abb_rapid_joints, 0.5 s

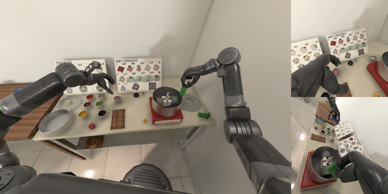R joints 55 22 -15 81 69 -103 -40, 533 -173 289, 1 8 -100, 32 94 8, 0, tips 16 39 124, 23 55 125, 6 51 125, -10 43 56, -22 42 51. L joints 51 69 -45 119 61 -63 72, 476 259 282, 12 -46 -88, -97 -26 0, 72, tips 15 -3 124, 24 -90 125, 7 -90 125, -10 -40 66, -22 -39 59. Torso joints 389. Base. Head 7 47. Camera 72 11 661, 68 8 -73, 12 -99 0
T_ROB_R: MoveAbsJ [55.2,21.8,-14.9,81.1,68.8,-102.7,-40.4], vmax, fine, tool0;
T_ROB_R: g_MoveTo 0.0;
T_ROB_R: Set_thumb [15.6,38.9,124.3];
T_ROB_R: Set_index [23.3,54.7,125.1];
T_ROB_R: Set_middle [5.7,50.8,125.1];
T_ROB_R: Set_ring [-10.1,43.4,55.6];
T_ROB_R: Set_little [-21.8,41.6,50.9];
T_ROB_L: MoveAbsJ [51.1,68.8,-44.5,119.5,60.9,-63.4,71.5], vmax, fine, tool0;
T_ROB_L: g_MoveTo 71.9;
T_ROB_L: Set_thumb [15.1,-3.3,124.3];
T_ROB_L: Set_index [23.5,-90.2,125.4];
T_ROB_L: Set_middle [6.8,-90.2,125.4];
T_ROB_L: Set_ring [-9.9,-40.2,66.0];
T_ROB_L: Set_little [-21.6,-38.9,59.4];
Set_torso [389.2];
Set_base [0.0,0.0,0.0];
Set_head [6.9,46.9];

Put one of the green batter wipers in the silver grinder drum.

T_ROB_R: MoveAbsJ [61.8,23.8,-34.8,77.2,88.4,-102.3,-59.4], vmax, fine, tool0;
T_ROB_R: Set_thumb [14.7,57.7,116.3];
T_ROB_R: Set_index [21.8,47.2,122.1];
T_ROB_R: Set_middle [5.1,40.6,119.7];
T_ROB_R: Set_ring [-10.2,43.7,55.3];
T_ROB_R: Set_little [-21.2,41.1,51.4];
T_ROB_L: MoveAbsJ [51.0,68.8,-44.6,119.5,60.8,-63.3,71.5], vmax, fine, tool0;
T_ROB_L: g_MoveTo 71.6;
T_ROB_L: Set_thumb [15.0,-3.5,124.3];
T_ROB_L: Set_index [23.3,-89.9,125.4];
T_ROB_L: Set_middle [6.4,-90.7,125.4];
T_ROB_L: Set_ring [-10.0,-40.2,65.8];
T_ROB_L: Set_little [-21.4,-38.9,59.4];
Set_base [-0.1,0.1,0.0];
